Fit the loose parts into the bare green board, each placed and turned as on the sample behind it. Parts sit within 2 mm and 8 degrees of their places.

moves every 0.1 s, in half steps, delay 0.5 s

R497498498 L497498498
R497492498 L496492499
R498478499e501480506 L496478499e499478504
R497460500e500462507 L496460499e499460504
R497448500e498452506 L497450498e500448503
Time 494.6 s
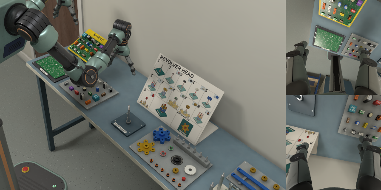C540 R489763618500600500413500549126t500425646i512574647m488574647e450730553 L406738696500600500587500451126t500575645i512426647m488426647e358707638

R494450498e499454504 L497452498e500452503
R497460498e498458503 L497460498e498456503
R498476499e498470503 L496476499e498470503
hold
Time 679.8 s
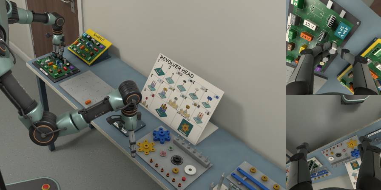C540 R502751481500600500470500595126t500425646i512574647m488574647e430718459 L392801699499600498534502594015t500517645i512486646m488482647e345707646

L497510498
L498504499
L496502499
hold
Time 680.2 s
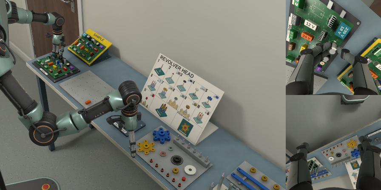C540 R502751481500600500470500595126t500425646i512574647m488574647e430718459 L391801699499600498535502594015t500517645i512486646m488482647e345708646

L495498496
L498496493
L499498494
L502498494
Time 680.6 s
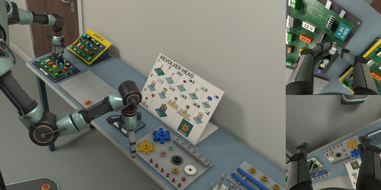C540 R502751481500600500470500595126t500425646i512574647m488574647e430718459 L391803699499600498537502593015t500517645i512486647m488482647e346708645

L504498495
L504498498
L502498501
L499498502
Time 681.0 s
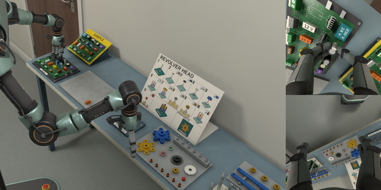C540 R502751481500600500470500595126t500425646i512574647m488574647e430718459 L391803699499600498537502593015t500517645i512486647m488482647e345708645

L499498502
L496498502
L496500499
L496502495m500511496
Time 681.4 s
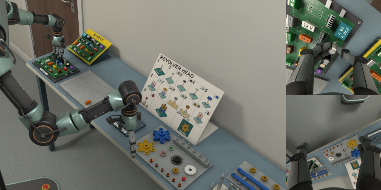C540 R502751481500600500470500595126t500425646i512574647m488574647e430718459 L391803699499600498537502593015t500517645i512486646m488482647e346708645

hold
hold
hold
Lt500496499i500501500m500505499
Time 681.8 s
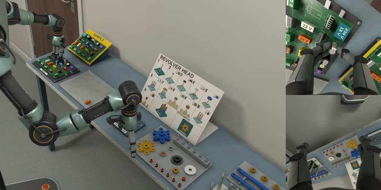C540 R502751481500600500470500595126t500425646i512574647m488574647e430718459 L391803699499600498537502593015t500517645i512486647m488482647e347708645

Lt500499500i500500501m500500501
Lt500501500i500498500m500498500
Lt500503500i500497500m500497500
Lt500504499i500496499m500496499
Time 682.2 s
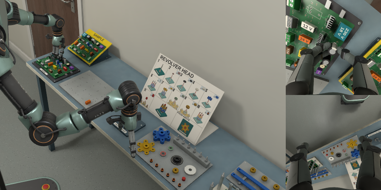C540 R502751481500600500470500595126t500425646i512574647m488574647e430718459 L391803699499600498537502593015t500517645i512486646m488483646e347708645

hold
Li500498500m500499500
Lt500501500i500497500m500501500
L498492499m500501500
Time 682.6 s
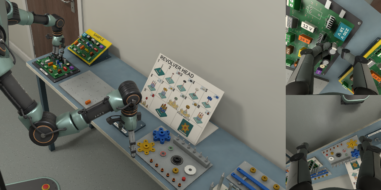C540 R502751481500600500470500595126t500425646i512574647m488574647e430718459 L391803699499600498537502593018t500518646i512485647m488481647e347708645

L498486499
L500474497t500499500i500501500m500501500
L501460496t500496499i500504499m500504499
L507460483500496500500t500499500i500501500m500501500
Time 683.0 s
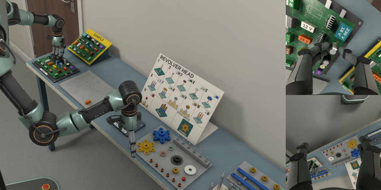C540 R502751481500600500470500595126t500425646i512574647m488574647e430718459 L391804699499600498537502593024t500522645i512482646m488478646e347709645

L519474461500488500500t500497499i500502499m500503499
L532488437500480500500t500500501i500500501m500500501
L545494412498472499500t500497500i500502500m500503500
L557498396498466499500t500501501i500498501m500499501
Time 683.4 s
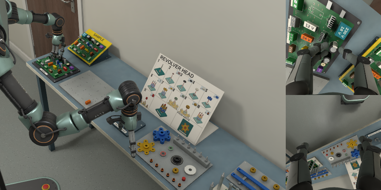C540 R502751481500600500470500595126t500425646i512574647m488574647e430718459 L391800699499600498537502593024t500522645i512480646m488479646e345708646

L562498386497462500500
L562498386499462502500
L560498388499462502500
L563498385498462499500t500501500
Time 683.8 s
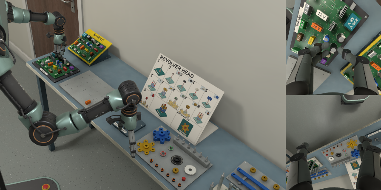C540 R502751481500600500470500595126t500425646i512574647m488574647e430718459 L398796687499600498525502597020t500519645i512482646m488482646e338708644

L559498390498464499500
L560498388497462500500
L560498388499462502500
L562498386499464502500
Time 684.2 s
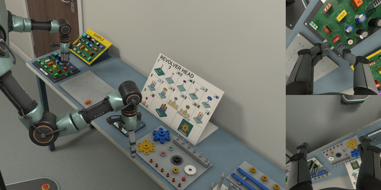C540 R502751481500600500470500595126t500425646i512574647m488574647e430718459 L409796667499600497502503600022t500520645i512481647m488481647e340715636

L562498386498464499500
L560498385498462499500
L559498390498462499500
L557500393498464499500
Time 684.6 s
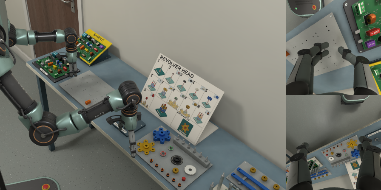C540 R502751481500600500470500595126t500425646i512574647m488574647e430718459 L424796641500600496472504596023t500521645i512481647m488481647e349727616

L551500404498468499500
L540506425500476500500
L526514452500484500500
L512518474
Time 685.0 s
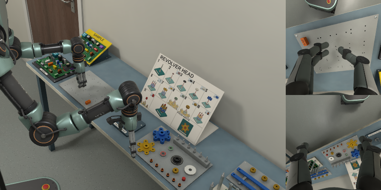C540 R502751480500600500470500595126t500425646i512574647m488574647e430718459 L435796620502600496450505587023t500521645i512481647m488481647e357730601

L502516491498496499500
L497510500
hold
hold
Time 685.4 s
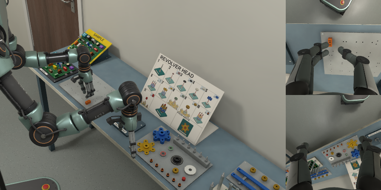C540 R502751480500600500470500595126t500425646i512574647m488574647e430718459 L446797601503600496433505574023t500521645i512481647m488481647e368730582

hold
hold
hold
L496500502
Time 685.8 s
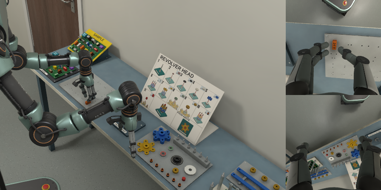C540 R502751480500600500470500595126t500425646i512574647m488574647e430718459 L446800600503600495431506572023t500521645i512481647m488481647e369729582

hold
hold
hold
L497508500
L496518502501502498500
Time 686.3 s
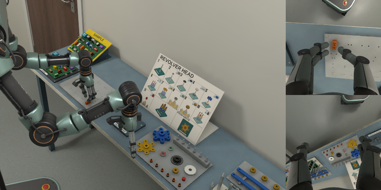C540 R502751480500600500470500595126t500425646i512574647m488574647e430718459 L446800600503600495431506573023t500521645i512481647m488481647e368729582

L496526502
L497524500t500496500i500504500m500505500
L497518500t500495500i500505500
L499512502i500505500m500506500
Lt500495500i500505500m500506500
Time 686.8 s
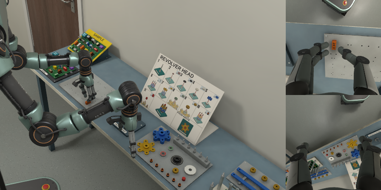C540 R502751480500600500470500595126t500425646i512574647m488574647e430718459 L446801600503600495431506573023t500521645i512481647m488481647e368729582

Lt500495500i500505500m500506500
Lt500495500i500505500m500506500
Lt500498499i500502499m500503499
L497498500t500495497i500504498m500505497
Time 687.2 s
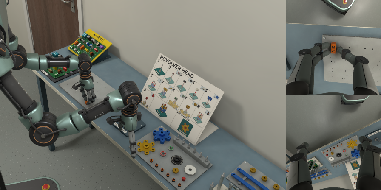C540 R502751480500600500470500595126t500425646i512574647m488574647e430718459 L446806600503600495432506573015t500517645i512484647m488485647e369729583

L497492500t500492496i500506497m500507496
L496480502t500491496
L490458510i500506498
L479444522
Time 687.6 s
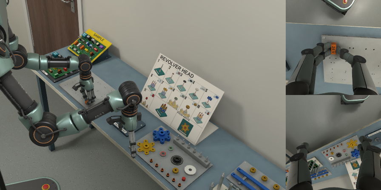C540 R502751480500600500470500595126t500425646i512574647m488574647e430718459 L446806601504600496432506573010t500514646i512487647m488488648e369729583

L461448546
L443462567
L427480588
L418492601
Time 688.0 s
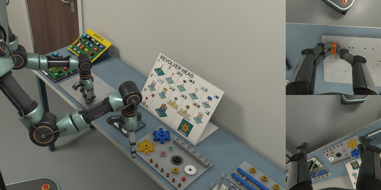C540 R502751480500600500470500595126t500425646i512574647m488574647e430718459 L446805601504600496432506573008t500514645i512488646m488489647e368730583

L414498603
L413500605502500501500
L415500601
L414498603
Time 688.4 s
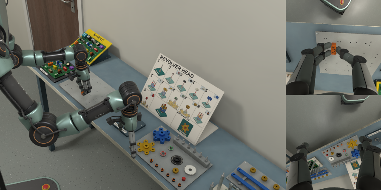C540 R502751480500600500470500595126t500425646i512574647m488574647e430718459 L439795609504600496432506573008t500514645i512488647m488489647e361731588

L415498601
L415498601502500501500
L415498601
L415498599
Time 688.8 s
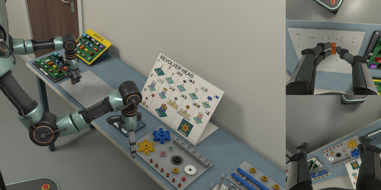C540 R502751481500600500470500595126t500425646i512574647m488574647e430718459 L420794632503600496432505573008t500514645i512488647m488489647e340726614

L414498600
L415498601
L415498601502500501500
L415500599
